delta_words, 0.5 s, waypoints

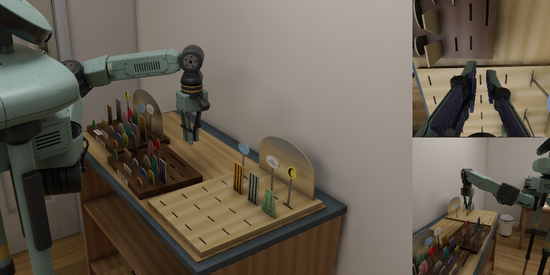R -39 612 1332, 0 100 0, 85 0 53, 14. Base. Camera 784, 0 42 91, 100 -1 0

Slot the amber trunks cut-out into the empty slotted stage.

R right 138 down 13 near 85 ccw 2 open 12
